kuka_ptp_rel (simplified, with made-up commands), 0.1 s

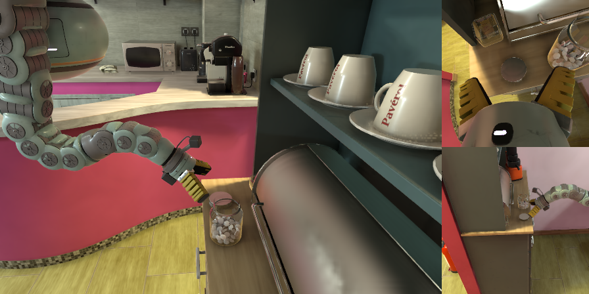R joints -69 -3 1 32 0 -22 1, 382 361 64, 27 72 -64, 93 -36 0, 87. Torso joints 727. Camera 948 185 458, -84 32 -43, 35 94 2

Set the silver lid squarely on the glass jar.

PTP_REL {A1 -0.51, A2 0.72, A3 -0.19, A4 -0.87, A5 -0.62, A6 0.43, A7 0.25}
GRIP(76.0)
